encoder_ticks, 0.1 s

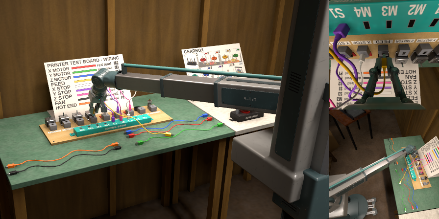R joints -28 82 215 210 -16 -57 33, 939 410 884, 50 0 -87, 0 100 -1, 13. Torso joints 708. Base. Camera -798 1046 1691, 79 -47 -40, -49 -87 4
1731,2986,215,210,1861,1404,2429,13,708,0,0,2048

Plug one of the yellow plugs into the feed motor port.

1734,2986,218,213,1863,1404,2427,0,708,0,0,2048
